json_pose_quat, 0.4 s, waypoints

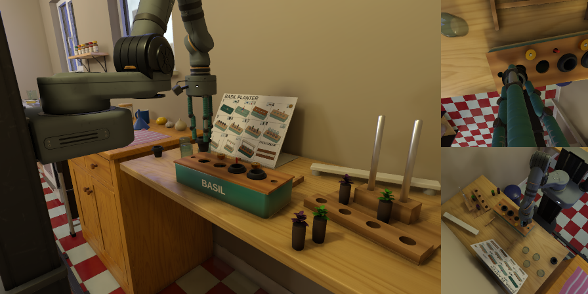R 434 13 164, 1 1 -100, 59 -81 0, 45. Base. Camera -111 -639 370, 66 69 -28, 72 -70 -2
{"arm": {"position": [0.434, 0.013, 0.164], "rotation": [0.004, -0.951, -0.310, -0.006], "gripper": 0.045}, "base": [0.000, 0.000, 0.000]}

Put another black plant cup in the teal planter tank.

{"arm": {"position": [0.426, -0.067, 0.163], "rotation": [0.001, -0.957, -0.291, -0.003], "gripper": 0.043}}
